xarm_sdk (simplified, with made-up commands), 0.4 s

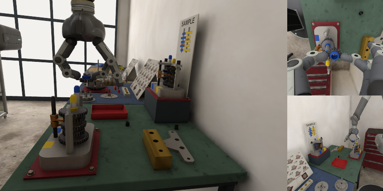R 391 -185 210, 5 -1 -100, 97 -23 5, 30, tips 0 -29 158, 30 94 176, 0 24 160, -30 95 176. Base. Camera 356 -711 300, 37 89 -25, 93 -37 8
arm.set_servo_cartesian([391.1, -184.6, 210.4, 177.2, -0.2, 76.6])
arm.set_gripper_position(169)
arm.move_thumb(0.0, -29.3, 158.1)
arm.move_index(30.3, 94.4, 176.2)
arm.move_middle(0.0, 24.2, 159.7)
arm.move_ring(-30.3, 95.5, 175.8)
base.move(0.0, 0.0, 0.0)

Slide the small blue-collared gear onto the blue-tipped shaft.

arm.set_servo_cartesian([363.7, -194.0, 213.0, 178.0, 0.2, 68.2])
arm.set_gripper_position(88)
arm.move_thumb(0.0, -20.4, 153.7)
arm.move_index(30.3, 94.0, 176.3)
arm.move_middle(0.0, 9.5, 152.7)
arm.move_ring(-30.3, 95.2, 176.0)
